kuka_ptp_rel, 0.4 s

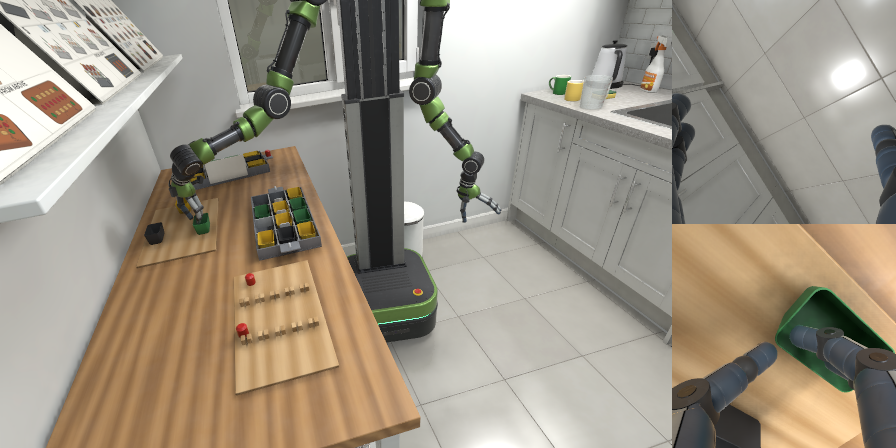R joints 60 26 52 -40 -65 -101, 298 -735 915, 0 0 -100, 59 81 0, 22, tips 0 -14 145, 12 13 147, -12 37 147. L joints 54 -14 56 0 -52 1, 196 382 687, 29 41 -87, -50 -71 -50, 126, tips 0 75 145, 12 -74 147, -12 -74 147. Torso joints 826. Base. Camera 1485 -276 1539, -85 3 -53, 10 99 -10

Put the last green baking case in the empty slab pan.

R: PTP_REL {A1 -0.06, A2 -0.08, A3 0.17, A4 0.02, A5 -0.11, A6 -0.02}
R: GRIP(17.7)
R: SET_thumb({thumb_x 0.0, thumb_y 2.2, thumb_z 0.9})
R: SET_index({index_x 0.0, index_y -3.0, index_z -0.3})
